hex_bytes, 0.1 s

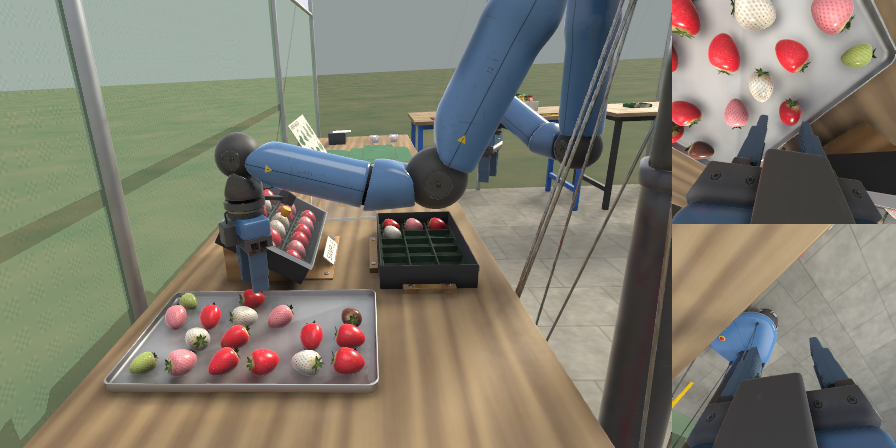R 432 331 1296, 1 100 0, 55 0 83, 71. L -164 357 728, 1 100 0, -52 0 85, 45. Base. Camera 421, -2 34 94, 100 5 0

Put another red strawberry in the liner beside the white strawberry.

8008008008008008003FF81780B80F800800800854800800800
